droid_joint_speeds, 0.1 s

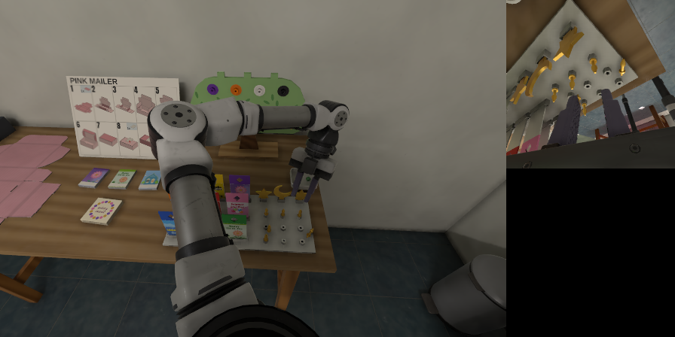R joints -29 106 99 98 60 101 145, 648 -120 863, -39 24 -89, -52 -86 0, 28. Torso joints 546. Base. Camera 252 2 1341, 72 2 -69, 3 -100 0

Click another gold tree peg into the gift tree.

[0.05, -0.16, 0.10, -0.04, 0.02, -0.02, 0.02, 0.75, 0.000, 0.000, 0.000, 0.00]
